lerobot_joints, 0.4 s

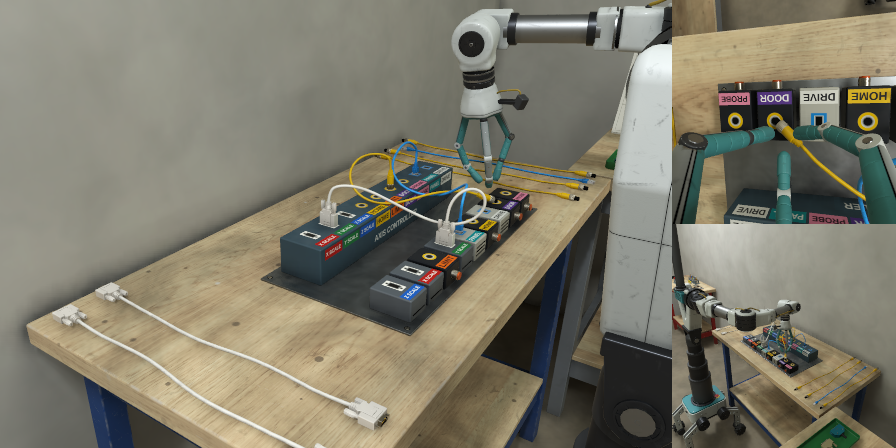R joints 106 85 -107 96 -99 96 133, 404 -541 101, -11 -18 -98, 51 83 -22, 24, tips 0 -19 200, 16 9 199, -16 9 200. Torso joints 371. Base. Camera -21 609 532, 53 -74 -41, -82 -58 0
{"j1.pos": 105.8, "j2.pos": 84.8, "j3.pos": -106.8, "j4.pos": 96.3, "j5.pos": -98.5, "j6.pos": 95.7, "j7.pos": 132.9, "grip.pos": 14, "thumb_x.pos": 0.0, "thumb_y.pos": -18.5, "thumb_z.pos": 199.7, "index_x.pos": 16.1, "index_y.pos": 9.1, "index_z.pos": 199.4, "middle_x.pos": -15.8, "middle_y.pos": 8.9, "middle_z.pos": 200.0, "t1.pos": 371.3, "forward.pos": 0.0, "left.pos": 0.0, "turn_left.pos": 0.0}

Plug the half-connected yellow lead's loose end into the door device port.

{"j1.pos": 103.3, "j2.pos": 68.5, "j3.pos": -108.8, "j4.pos": 92.4, "j5.pos": -103.1, "j6.pos": 107.8, "j7.pos": 146.2, "grip.pos": 14, "thumb_x.pos": 0.0, "thumb_y.pos": -18.4, "thumb_z.pos": 199.6, "index_x.pos": 16.2, "index_y.pos": 8.9, "index_z.pos": 199.3, "middle_x.pos": -15.5, "middle_y.pos": 8.9, "middle_z.pos": 199.9, "t1.pos": 371.3, "forward.pos": -0.1, "left.pos": 0.1, "turn_left.pos": 0.0}
